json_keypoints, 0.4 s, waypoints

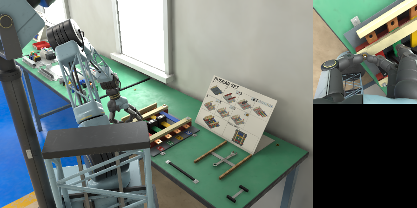R 675 -73 70, 1 -21 -98, 3 -98 21, 7, tips 0 -16 158, 30 94 177, 0 14 161, -30 95 176. Base. Camera -882 -93 1066, 86 -9 -49, -13 -99 -4
{"arm": {"points": [674.8, -48.0, 187.6, 675.1, -59.6, 67.5, 675.9, -85.8, 73.0], "thumb": [0.0, -16.1, 157.7], "index": [30.3, 94.4, 176.6], "middle": [0.0, 14.0, 161.0], "ring": [-30.3, 94.5, 176.3]}, "base": [0.0, 0.0, 0.000]}

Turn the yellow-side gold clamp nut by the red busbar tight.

{"arm": {"points": [666.2, -49.0, 185.5, 669.2, -58.9, 65.0, 679.1, -85.3, 70.9], "thumb": [0.0, -17.1, 157.7], "index": [30.3, 94.3, 176.7], "middle": [0.0, 14.9, 161.0], "ring": [-30.3, 95.7, 176.2]}, "base": [0.1, 0.0, 0.000]}
